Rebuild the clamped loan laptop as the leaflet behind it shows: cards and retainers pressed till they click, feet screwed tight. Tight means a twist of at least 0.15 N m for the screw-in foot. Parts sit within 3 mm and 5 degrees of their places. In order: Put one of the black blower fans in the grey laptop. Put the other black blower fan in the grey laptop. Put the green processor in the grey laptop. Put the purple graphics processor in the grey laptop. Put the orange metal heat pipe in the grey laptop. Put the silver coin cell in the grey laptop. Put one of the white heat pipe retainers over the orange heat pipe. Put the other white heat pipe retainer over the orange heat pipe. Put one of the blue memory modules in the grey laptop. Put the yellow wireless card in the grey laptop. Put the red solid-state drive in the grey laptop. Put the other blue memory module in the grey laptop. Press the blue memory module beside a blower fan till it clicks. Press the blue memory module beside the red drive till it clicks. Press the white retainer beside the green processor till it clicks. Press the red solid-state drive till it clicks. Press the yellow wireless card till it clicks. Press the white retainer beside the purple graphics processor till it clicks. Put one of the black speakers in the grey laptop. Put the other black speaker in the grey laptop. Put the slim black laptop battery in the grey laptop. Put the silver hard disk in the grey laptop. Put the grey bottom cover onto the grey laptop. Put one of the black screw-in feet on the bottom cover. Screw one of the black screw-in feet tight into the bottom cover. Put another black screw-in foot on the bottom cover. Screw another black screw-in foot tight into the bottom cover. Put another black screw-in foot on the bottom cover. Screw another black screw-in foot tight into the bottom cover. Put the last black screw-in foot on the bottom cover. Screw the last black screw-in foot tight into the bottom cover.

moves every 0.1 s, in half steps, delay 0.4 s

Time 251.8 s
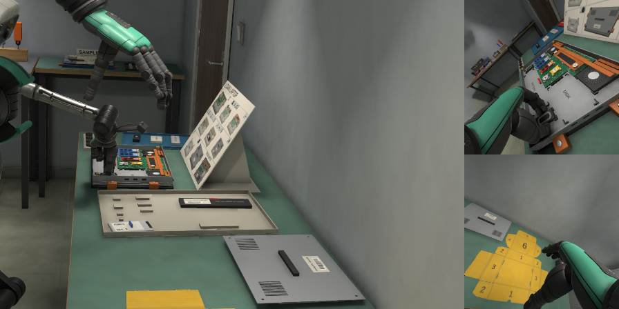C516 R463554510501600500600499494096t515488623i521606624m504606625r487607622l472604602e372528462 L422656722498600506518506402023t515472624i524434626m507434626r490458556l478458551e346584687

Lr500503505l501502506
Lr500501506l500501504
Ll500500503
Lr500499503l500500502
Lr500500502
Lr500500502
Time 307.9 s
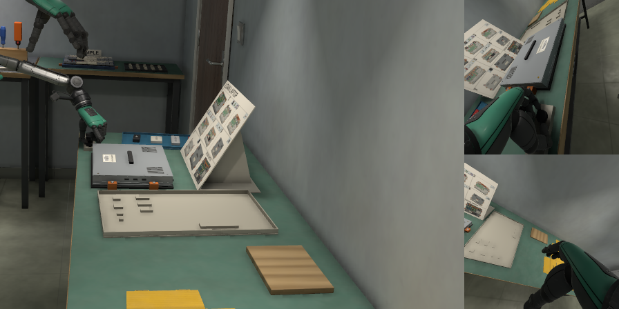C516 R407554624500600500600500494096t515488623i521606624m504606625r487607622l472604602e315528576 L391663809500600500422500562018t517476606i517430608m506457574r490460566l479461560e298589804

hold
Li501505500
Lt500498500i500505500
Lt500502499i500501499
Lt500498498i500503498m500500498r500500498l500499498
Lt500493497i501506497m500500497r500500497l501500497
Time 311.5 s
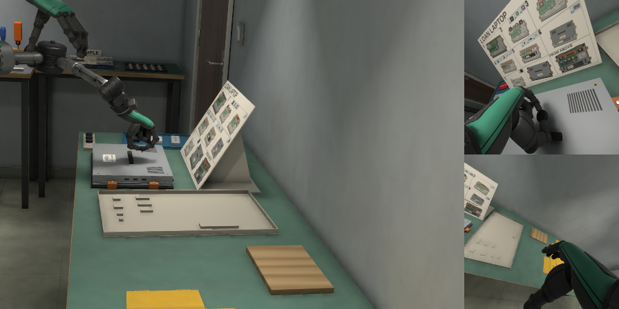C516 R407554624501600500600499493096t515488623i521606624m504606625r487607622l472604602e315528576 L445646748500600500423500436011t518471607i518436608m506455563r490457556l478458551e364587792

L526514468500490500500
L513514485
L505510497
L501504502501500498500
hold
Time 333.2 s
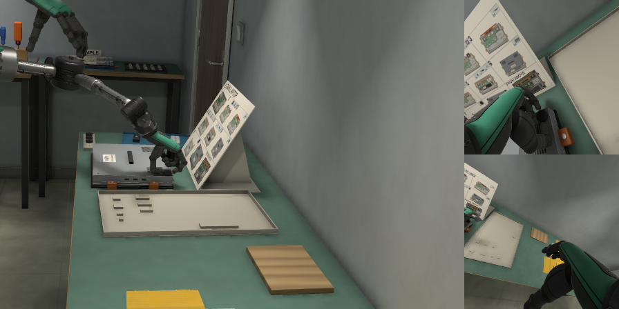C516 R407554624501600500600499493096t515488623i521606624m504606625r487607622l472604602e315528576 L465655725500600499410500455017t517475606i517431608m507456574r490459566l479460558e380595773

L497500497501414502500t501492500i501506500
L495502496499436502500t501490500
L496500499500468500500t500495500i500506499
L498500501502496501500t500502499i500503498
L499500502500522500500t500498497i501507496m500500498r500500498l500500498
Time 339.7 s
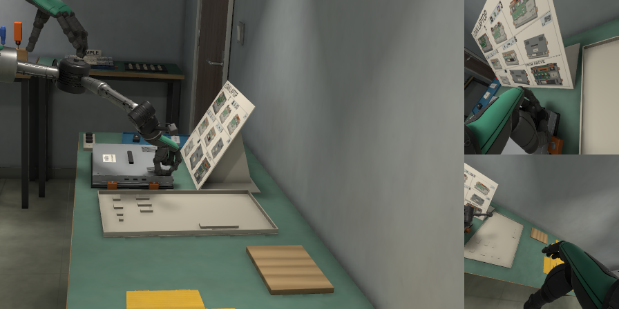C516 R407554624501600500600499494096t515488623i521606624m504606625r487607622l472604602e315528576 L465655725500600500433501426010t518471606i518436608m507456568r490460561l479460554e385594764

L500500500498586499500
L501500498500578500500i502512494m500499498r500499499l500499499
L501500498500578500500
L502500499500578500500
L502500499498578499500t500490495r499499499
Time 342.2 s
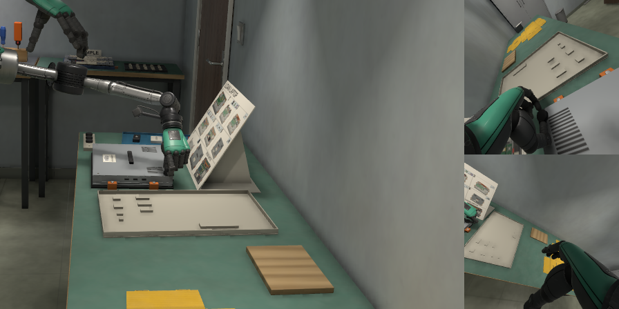C516 R407554624500600500600500493096t515488623i521606624m504606625r487607622l472604602e315528576 L466655725500600502463499593015t517474606i518433608m507455562r490458556l478458551e380597771

L498498499500420500500m500499504r500500502
L498498501500416500500r500500502l501500504
L498500499500406500500m500500502r500500502l500500502
L500500500500394500500r500500502
L500500500502388501500r500500502
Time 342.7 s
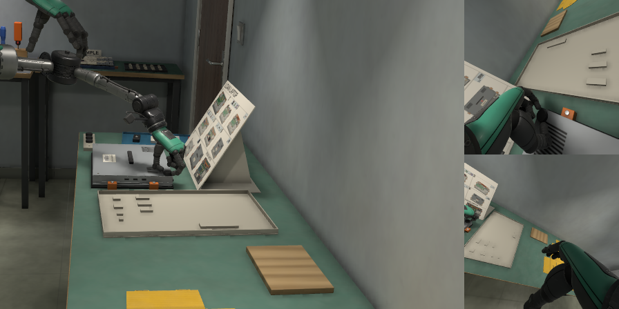C516 R407554624500600500600500493096t515488623i521606624m504606625r487607622l472604602e315528576 L465655725500600501413500549016t517475606i517431608m507457571r490460561l478460555e374591781

L498500499502388501500r500500502
L497498497502388501500
L497500497501388502500e542512394
L497502497501390502500
L497500495501394502500t500498500i500503500
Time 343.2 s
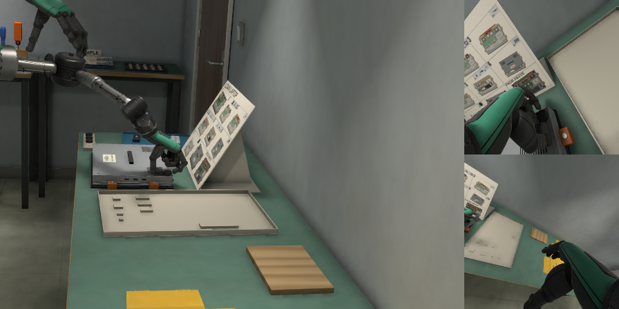C516 R407554624501600500600499493096t515488623i521606624m504606625r487607622l472604602e315528576 L465655725500600500410500457016t517475606i517431608m507457574r490460565l478461559e380592773

L495502495501412502500t500493500i500506500
L495500496501434502500t500490500
L496500499499464502500t501497500i501506500
L498500501500492500500t501502499i501503498
L497502503500520500500t501498497i501507496m500500497r500500498l501500498
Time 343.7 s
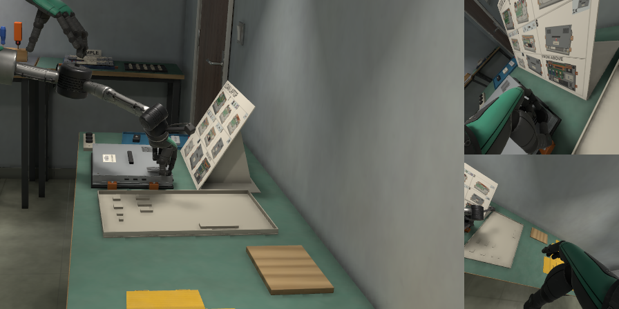C516 R407554624501600500600499493096t515488623i521606624m504606625r487607622l472604602e315528576 L465655725501600500488500401015t517474606i517431608m507457575r490460566l478461559e390596745

L499502502500544500500t501492495i502509494r500500497e498498572
L499500502500570500500t501490496i502509495m500500497l501500497
L501500502500594500500t501489496i502511496m500500497r500500497
L501500502500606500500m500500497r500500497l501500497
L501500502500612500500m500500497e463482610
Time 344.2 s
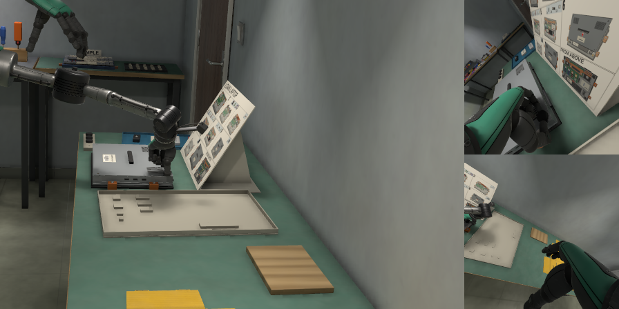C516 R407554624501600500600499494096t515488623i521606624m504606625r487607622l472604602e315528576 L464655725500600500512500401010t518472606i518436608m507457574r490460566l479461559e391597735

L501500502500612500500m500500497r500500497l500500498
L502500501499612502500i502511494m500500497l500500498
L502502501498614501500e454490574
L501502498498614499500m500500497r500499498l500499498
L501502498498602499500e473488538
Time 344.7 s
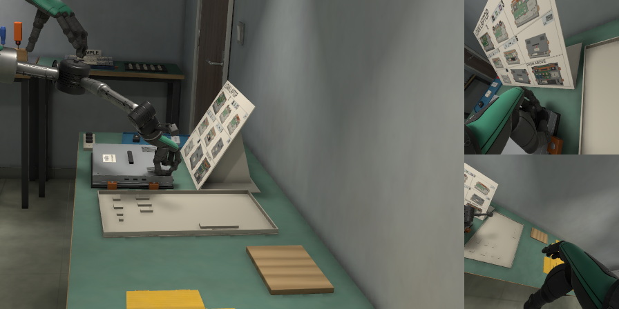C516 R406554624501600500600499494096t515488623i521606624m504606625r487607622l472604602e315528576 L464655725501600501435501424009t518471606i518436608m507457569r490460561l479461555e385594763

L501500498498588499500
L501500498500580500500m500499499r500499499l500499499
L501500498500576500500
L501500498498576499500
L501500498498578499500m500499499r499499499l500499500
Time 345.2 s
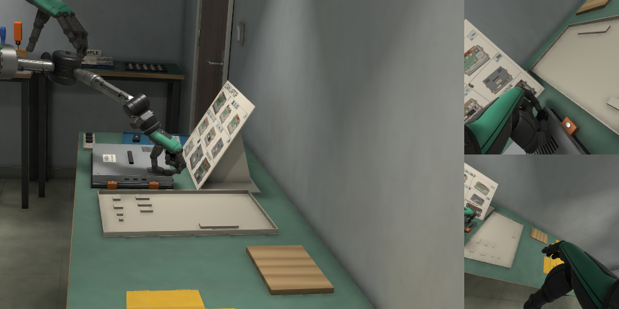C516 R407554624501600500600500493096t515488623i521606624m504606625r487607622l472604602e315528576 L465655725500600501401500515009t518470606i518436608m507457564r490459558l479460552e375591780

L502500499500586500500
L501500498500594500500e545532423
L499500498498586499500
L499502498498570499500
L499500498500544500500
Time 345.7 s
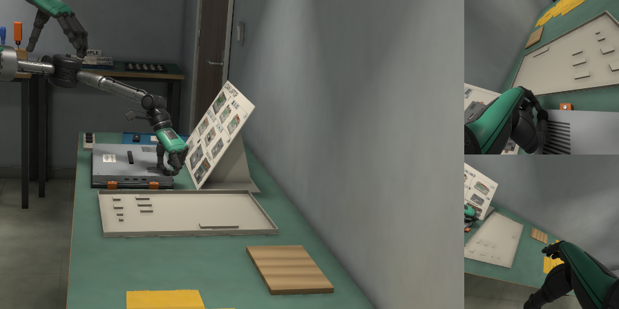C516 R407554624501600500600499493096t515488623i521606624m504606625r487607622l472604602e315528576 L465655725500600501436499577010t518470606i518436608m507455563r490458557l478459551e376595778

hold
L498500499
hold
Lt501491496i502511495r500499499
Lt500496498i501505498
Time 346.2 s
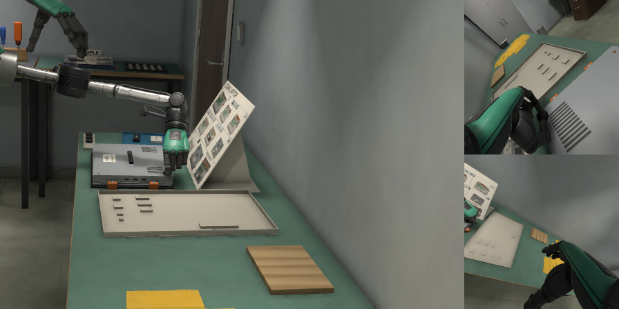C516 R407554624501600500600499494096t515488623i521606624m504606625r487607622l472604602e315528576 L466655725500600500497500600010t517470606i518436608m507455562r490458556l478458551e387598757

L498500499501496498500t500501500i500499500r500501500
L500500500501494498500r500501500
L500500500500490500500t501502500i500498500
L501500502502476501500t500503500i500498500
L501502502502458501500t500504500i500497500
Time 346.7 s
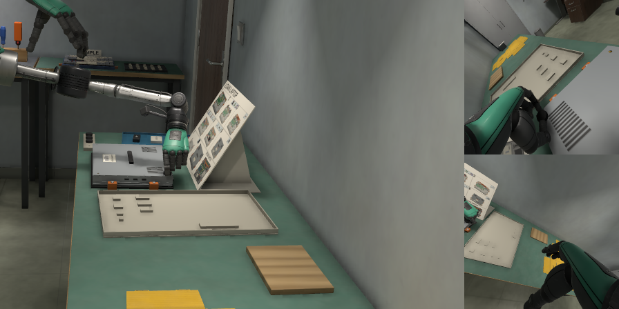C516 R407554624500600500600500493096t515488623i521606624m504606625r487607622l472604602e315528576 L465655724500600500498500600010t517471606i518436608m507455562r490457556l478458551e387598756

L499500504501438498500
L499498504501420498500t500501500m500501505r500502503l501502502e451490586
L498498501500412500500m500502507r500501506l500501503
L498498499498414499500m500502507l500502506
L498498499498420499500m500500506r500500503
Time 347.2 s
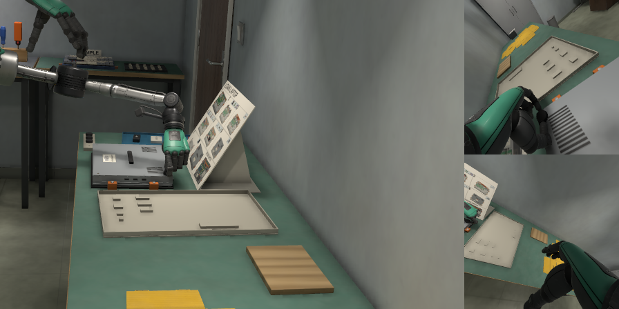C516 R407554624500600500600500493096t515488623i521606624m504606625r487607622l472604602e315528576 L466656725500600501475499597016t517475606i517432608m507455562r490458556l478458551e383599764

L498500499498420499500r500500502l501501504
L496500499500418500500m500499503r500500502
L498498499500416500500r500500502l501500502
L500498500500408500500r500500502
L500500500500398500500r500500502
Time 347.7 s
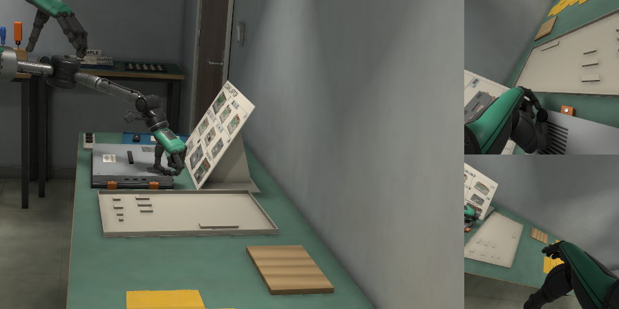C516 R407554624500600500600500493096t515488623i521606624m504606625r487607622l472604602e315528576 L465656725500600501415499552016t517475606i518432608m507457571r490460562l478461557e374595781

L498500499501390498500
L498498499502388501500m499500501
L499498498502388501500e549508406
L497500497501388502500
L497500497501390502500
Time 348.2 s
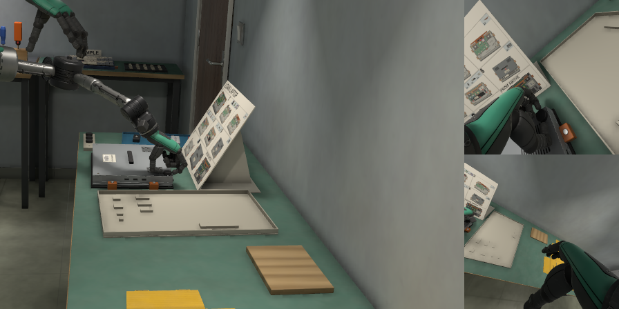C516 R407554624501600500600499493096t515488623i521606624m504606625r487607622l472604602e315528576 L465655725500600500404500471016t517475606i518432608m507456573r490460565l479461559e377595777

L497502497501392502500t500499500i500501500
L497500495501408502500t500493500i500505500
L495500495501428502500t500490500
L494500498500458500500t500492500i500505500
L496502501500486500500t501503499i500502499
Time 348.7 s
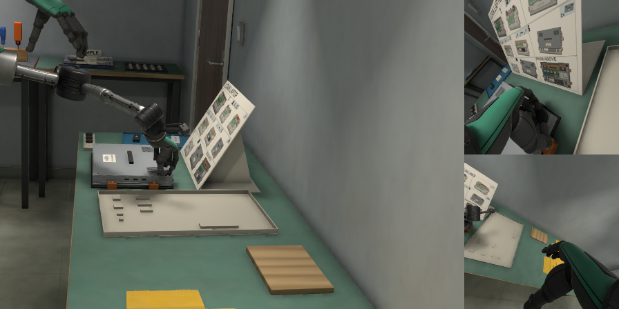C516 R407554624501600500600499493096t515488623i521606624m504606625r487607622l472604602e315528576 L465655725501600500474500403016t517475606i518432608m506456574r490460566l479461559e388598753

L499502504500516500500t501499498i501506497m500500498r500500499l500500499
L499502502499538502500t501494496i502510495m501500497r500500497l500500497e497502562
L499500502500566500500t501491496i502510495m501500497l501500497
L501500502500590500500m500500497r500500497
L501500502500604500500t500492497i501509497m500500497r500500497l501499497
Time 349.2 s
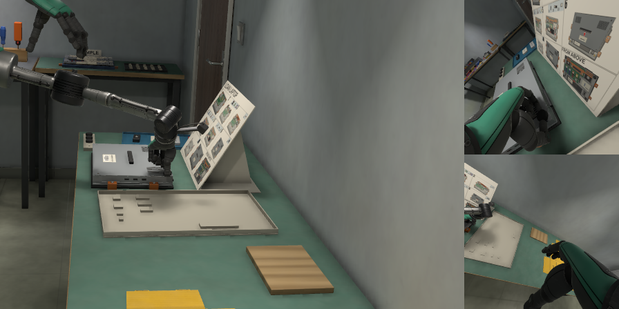C516 R407554624501600500600499493096t515488623i521606624m504606625r487607622l472604602e315528576 L464655724500600501517501401011t517471607i517435608m506456574r490460566l479461559e390598732

L501500502500610500500t501491497i502510496m500500497e464486612
L501500502499612502500t501490496i502511495m500500497r500500497l500500498
L502500501499612502500m500500497r500499497l500500498
L502500501498612499500m500500497l500500498e453488578
L502502499498614499500m500500497r500499498l500499498
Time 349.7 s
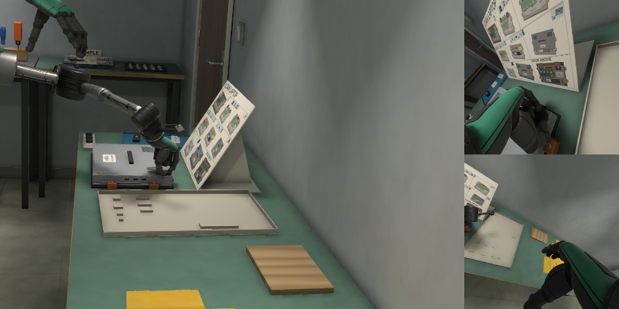C516 R406554624501600500600499494096t515488623i521606624m504606625r487607622l472604602e315528576 L464655725501600501446501416010t517471606i518436608m506456569r490460561l479460555e387599756

L501502498500606500500r500499498e470488541
L501502498498592499500
L501502498498582499500t500490496i502512495m500499499r500499499l500499499
L501500498500580500500
L501500498500580500500
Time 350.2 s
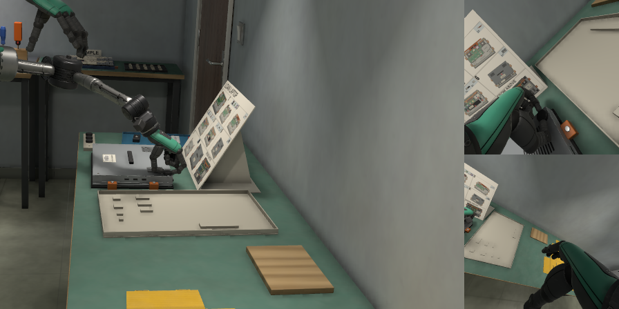C516 R407554624501600500600499494096t515488623i521606624m504606625r487607622l472604602e315528576 L465655725500600501400500503010t518470606i518436608m506456564r490459557l479460552e376595778

L502502499499582502500
L502502499499588502500e536516446
L501502498498594499500
L501502498498584499500
L501502498498568499500
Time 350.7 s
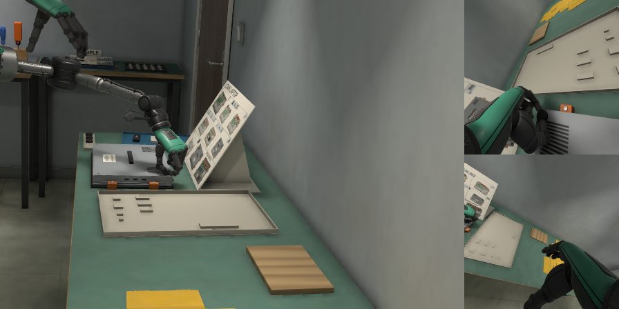C516 R407554624501600500600500493096t515488623i521606624m504606625r487607622l472604602e315528576 L465655725500600501430499571010t517470606i518436608m506455563r490458556l478459551e374596780

L499500498500544500500
hold
hold
hold
Lt501493497i502508496
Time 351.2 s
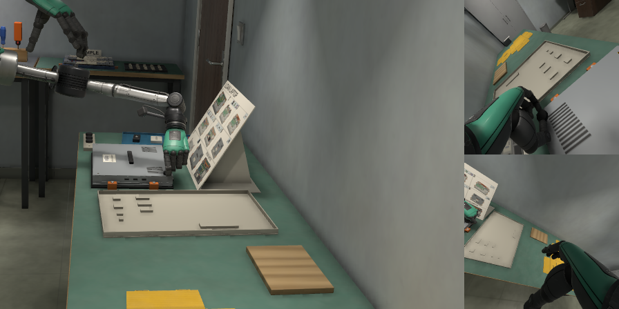C516 R407554624501600500600499493096t515488623i521606624m504606625r487607622l472604602e315528576 L466655724501600500495500600010t517470606i518436608m506455563r490458556l478459551e385598761

L498502499500496500500t500498499i500502499
L498502499500492500500t500501500i500499500
L500502500500488500500t500502500i500498500
L500500500502472501500t500503500i500498500
L499500502502452501500t500503500i500498500e467500572
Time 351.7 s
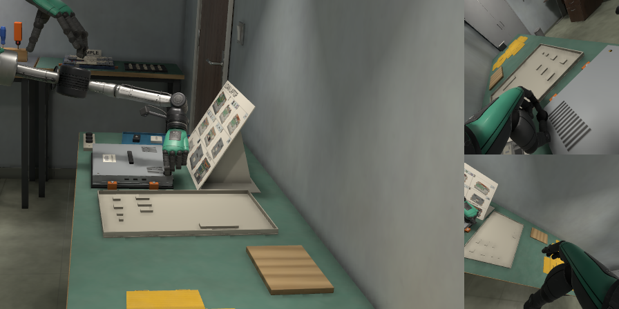C516 R407554624501600500600499493096t515488623i521606624m504606625r487607622l472604602e315528576 L466655724500600500498500600010t517471607i518436608m506455563r490458556l478459551e387598756

L499500504500428500500t500504500i499496500
L499500504500412500500t500502500
L499498504499410498500
L499498502499416498500t500499500
L498500499498420499500
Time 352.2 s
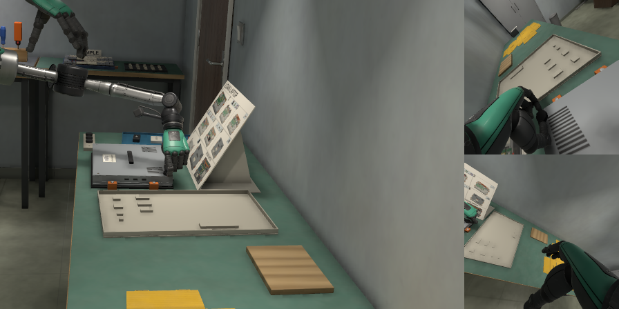C516 R407554624500600500600500493096t515488623i521606624m504606625r487607622l472604602e315528576 L466656725500600501477499597014t517474606i518434608m506455563r490458556l478459551e383598766

L496500499499418502500m500500501
L496500499500416500500
L499500502501410498500
L499500502500400500500
L500500500500392500500e537504448
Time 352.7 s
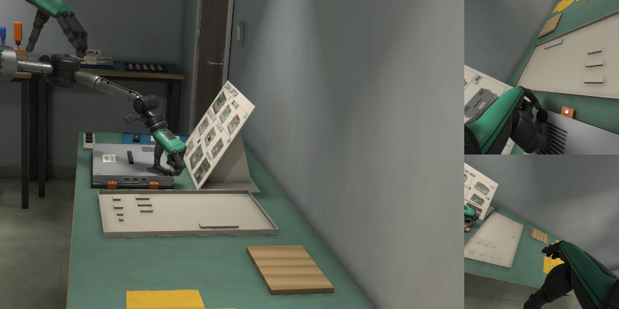C516 R407554624501600500600499493096t515488623i521606624m504606625r487607622l472604602e315528576 L465656725500600501412500547017t517475606i517431608m506455563r490458556l478459551e374594781

L501500498500388500500m500501504r500501504l501502502
L499498498502388501500i500501500m500501505l501503503
L497500497502388501500m500501507r500501503l500501505e547512401
L497500497502388501500r500502503l500500504
L499500498501390502500m500500504r500502503l500500502
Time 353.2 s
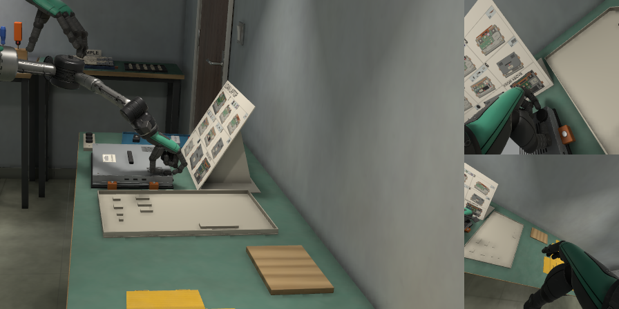C516 R407554624501600500600499493096t515488623i521606624m504606625r487607622l472604602e315528576 L465656725501600500408500461017t517475606i517430608m506455564r490458556l478459551e378594776

L497500495499400504500t501497500i501504500m500500503r500500505l501500504
L497500495499420502500t501491500i501505500
L495502496501444502500t501491500i501505500
L496500499502472501500t500502500i500505500
L498502501500500500500t501498498i501506497m500500499l500500499
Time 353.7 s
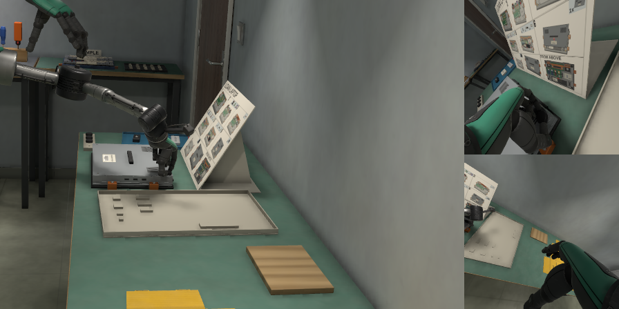C516 R407554624501600500600499493096t515488623i521606624m504606625r487607622l472604602e315528576 L465655725501600500484500401016t517475606i517432608m506456572r491461562l478461557e389597750

L499502502500528500500t501489494i502514492m500500497r500500497l500500497
L499500502500554500500t502479489i504519487e497502584
L499500502500578500500t502479489i504520487m500500497l501500497
L501500502500596500500t503477488i505522487m500500497r499500497l501500498e478490614
L501500502500608500500t502477488m500500497l501500498
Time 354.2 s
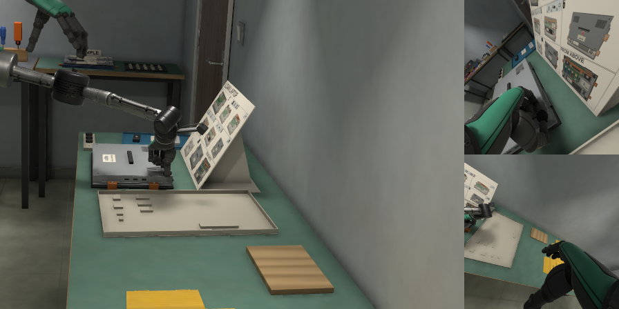C516 R407554624501600500600499493096t515488623i521606624m504606625r487607622l472604602e315528576 L464655725500600501517501401011t517472607i518436608m506457574r490459566l479461559e390597732

L501500502499614502500i504522486m500500497r500500497l500500498
L502502501499616502500m500500497r500499497l500500498e456484598
L502502501498618499500
L502502499498614499500m500500497r500499497l500499498
L502502499500608500500e466486548
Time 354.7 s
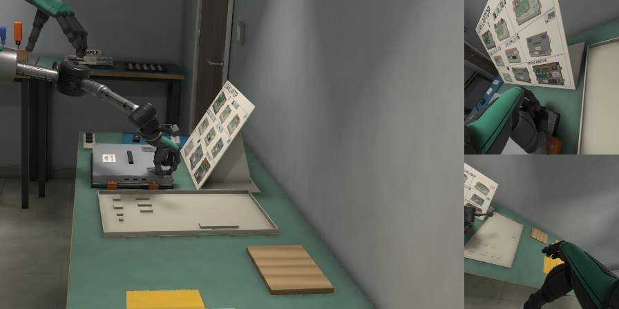C516 R406554624501600500600499494096t515488623i521606624m504606625r487607622l472604602e315528576 L464655725501600501446501416009t518471607i518436608m506456569r490460561l479460555e386596759

L501502496500598500500
L502502494498586499500t497478487i505523485m500499498r499499499l500499499
L502502494498580499500
L500502494498576499500
L498502491500568500500
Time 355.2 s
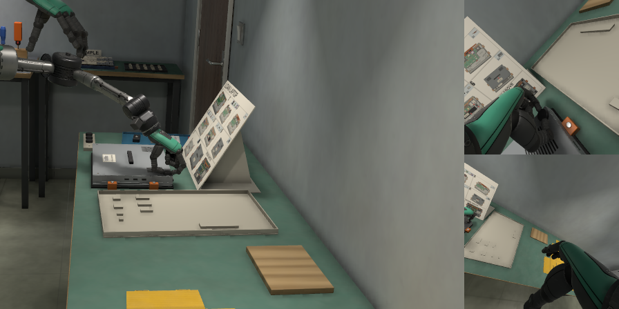C516 R407554624501600500600499494096t515488623i521606624m504606625r487607622l472604602e315528576 L465655726500600501401500513009t522470607i517436609m506456564r490459557l479460552e375593780

L498502493500550500500
L496502493498526501500
Lt496479487i505524484r500499499
hold
hold
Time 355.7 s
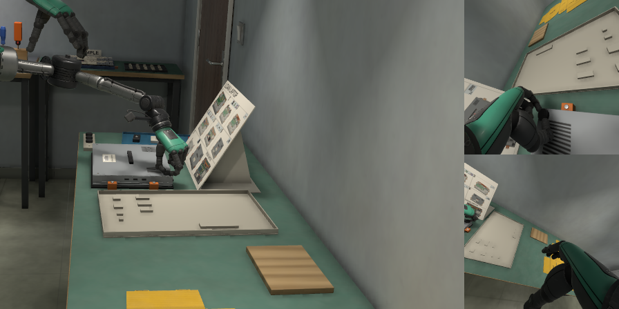C516 R407554624500600500600500493096t515488623i521606624m504606625r487607622l472604602e315528576 L466655726501600501430500571009t522470607i517436609m506455563r490458556l478459551e375595780

L495502495501522502500
L497502495501544502500e521506471
L498502493501568502500
L496502493501582502500
L494502492499576502500t495479488i505524483
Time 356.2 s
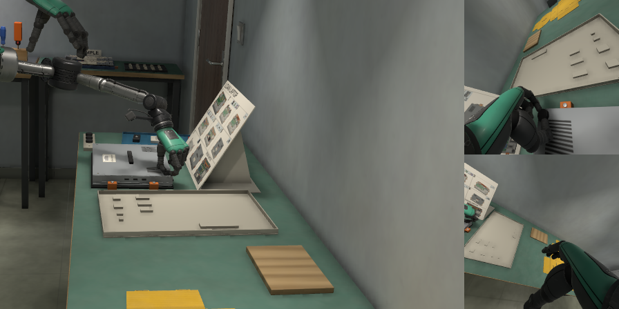C516 R407554624501600500600500493096t515488623i521606624m504606625r487607622l472604602e315528576 L466655726502600500435501576009t522470607i517436609m506455563r490457556l478459551e375596779

L491502493499558502500
L489502495499534502500
hold
hold
hold
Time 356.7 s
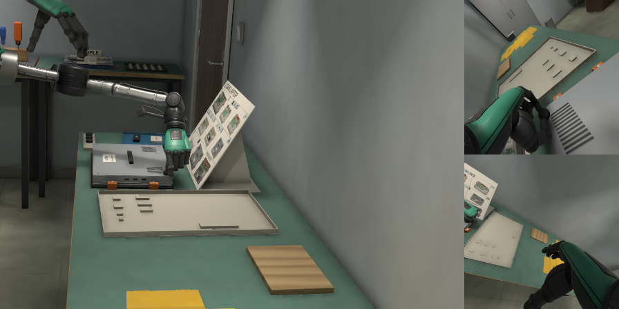C516 R407554624500600500600500493096t515488623i521606624m504606625r487607622l472604602e315528576 L467655725501600500489500599008t520469607i517436609m506455563r490457556l478459551e384598763

Lt498485492i504519488
Lt499495498i501507497
Lt500501500i500499500
hold
L494502498t501502500i500498500
Lt501503501i500498500
Lt500506500i500494499m500500502r500501501l500501501
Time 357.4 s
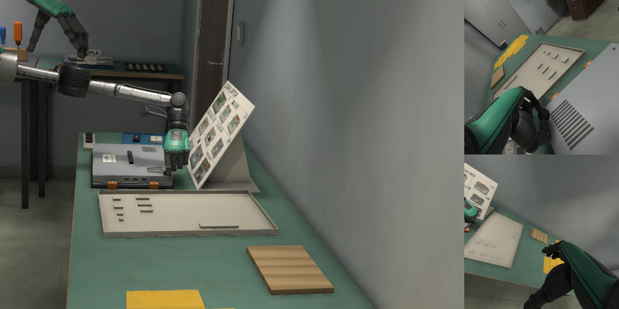C516 R407554624500600500600500493096t515488623i521606624m504606625r487607622l472604602e315528576 L467655725501600500498500600009t519469607i517436609m506455563r490457556l478459551e387597757

Lt499507500i499494499m500501506r500501502l500501504
Lt498503499r500502506l500501503
Li500500499m500500506r500501504l501501506
Lm500500506r500503504
Lr500502503l501501504
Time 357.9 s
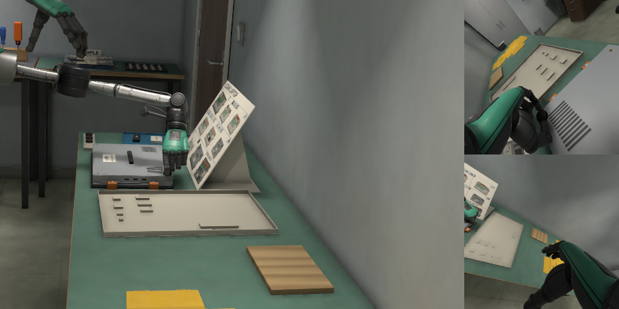C516 R407554624501600500600499494096t515488623i521606624m504606625r487607622l472604602e315528576 L465656725501600500499500600013t519472607i517434609m506455563r490457556l478459551e387597757

Li500501500m500500503r500501503
hold
L500498500
L500488500r500499501
L498474501r500499501
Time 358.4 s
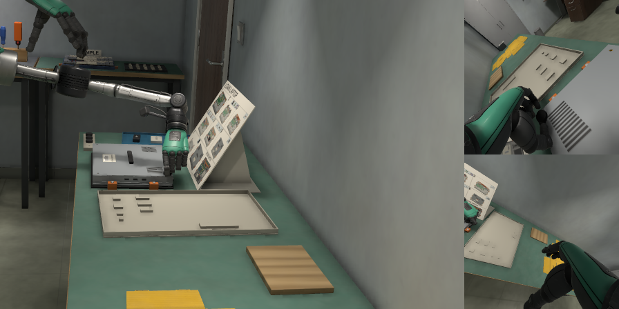C516 R407554624501600500600499493096t515488623i521606624m504606625r487607622l472604602e315528576 L465656724501600500499500600019t517476606i517429607m506456573r490461563l478461558e387598756

L490466512500494500500r500499501
L480466526500486500500r500499501
L464474548500472500500r500500501e448488604
L446486568500460500500
L428494588498446501500
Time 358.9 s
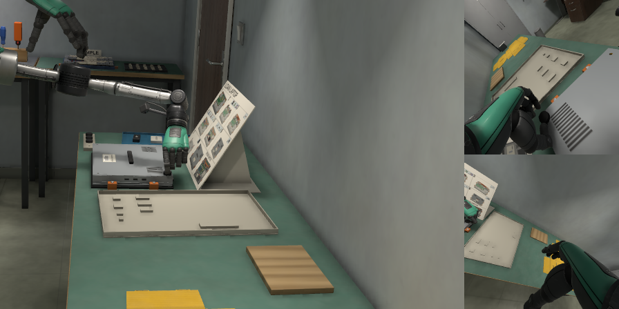C516 R407554624500600500600500493096t515488623i521606624m504606625r487607622l472604602e315528576 L465652725501600500498500600018t517476606i517430607m506456574r490460565l479461559e387597758

L417498597498432501500
L413498602500420500500
L411498604500416500500
L411498602498412501500
L414498598498410501500
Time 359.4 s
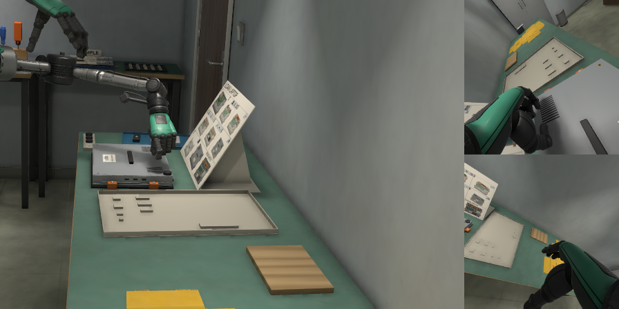C516 R407554624500600500600500494096t515488623i521606624m504606625r487607622l472604602e315528576 L452648742501600501463500593018t517476606i517430607m506456574r490460566l479461559e370594785

L417500597499410502500
L419500596499410502500e391468511
L418500598499410502500e400474501
L418500599500410500500e412478494
L417500603500410500500e424480489
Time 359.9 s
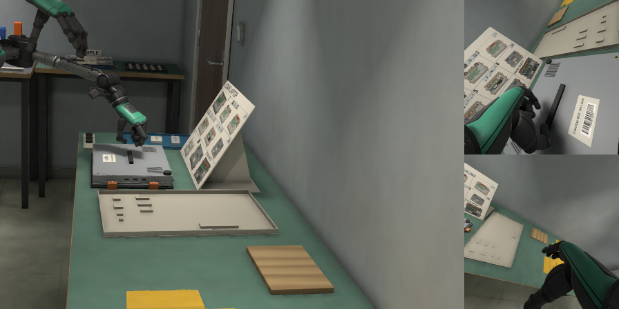C516 R407554624500600500600500494096t515488623i521606624m504606625r487607622l472604602e315528576 L429648769501600501407501538018t517476606i517430607m506456574r490460566l479461559e332585806

L414498607499412502500e435484486
L414502607501416502500e442488486
L416502605501424502500e448490485
L426514591501436502500
L440528574501450502500
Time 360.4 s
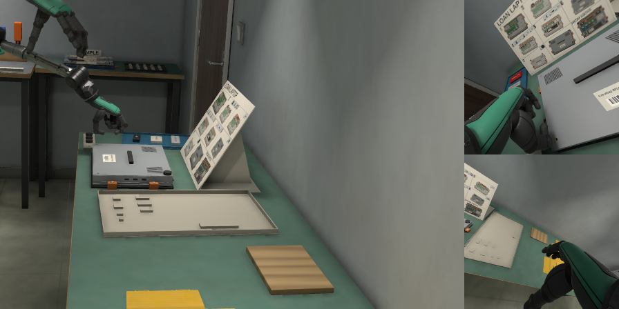C516 R407554624501600500600499493096t515488623i521606624m504606625r487607622l472604602e315528576 L407647796501600500410501457018t517476606i517430607m506456574r490460566l479461559e306578806

L462540545499468502500
L483540522499482502500
L495530509501492502500
L499516502
hold
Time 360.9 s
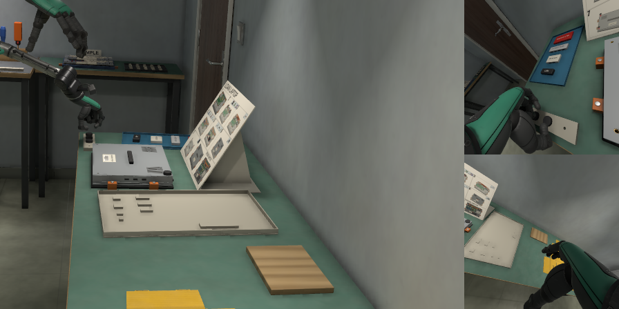C516 R406554624501600500600499493096t515488623i521606624m504606625r487607622l472604602e315528576 L388651819501600501448501415018t517476606i517430607m506456574r490460566l479461559e294575803

L500500500500500500500
hold
L500500500
hold
hold
L498508499
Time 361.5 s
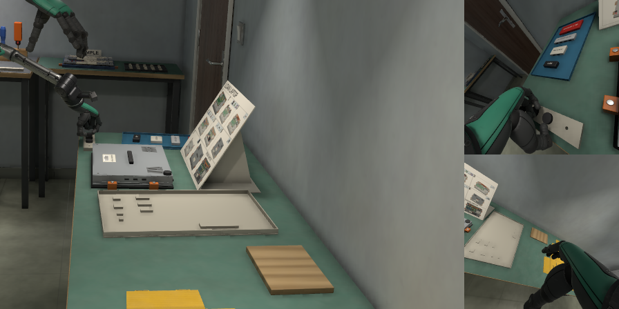C516 R407554624501600500600499493096t515488623i521606624m504606625r487607622l472604602e315528576 L387657821500600501453501412018t517476606i517430607m506456574r490460566l479461559e296576804

L498518499
L499524502
L499524502
L500518500
L500510500
L500502500
hold
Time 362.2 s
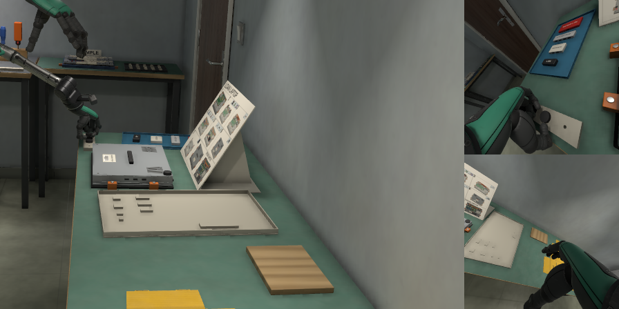C516 R407554624501600500600499493096t515488623i521606624m504606625r487607622l472604602e315528576 L387660821500600501453501412018t517476606i517430607m506456574r490460566l479461559e298576804

hold
Lt500497500i500503500
L500500500t501495500i501505500
hold
Li500505500
Li500505500
